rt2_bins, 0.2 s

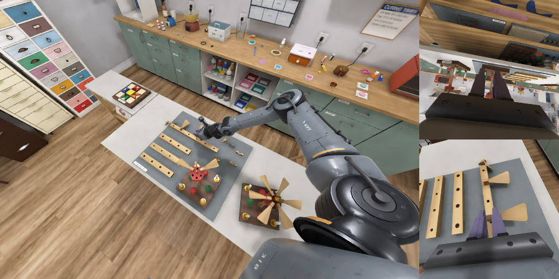R 629 -333 102, 70 16 -70, 22 -97 0, 17. L 214 257 140, 19 -74 -64, 97 25 0, 20. Base. Camera 209 -47 866, 37 -35 -86, -69 -72 0

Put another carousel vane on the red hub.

0 128 128 135 128 128 128 255 128 128 128 128 128 128 200 128 128 128
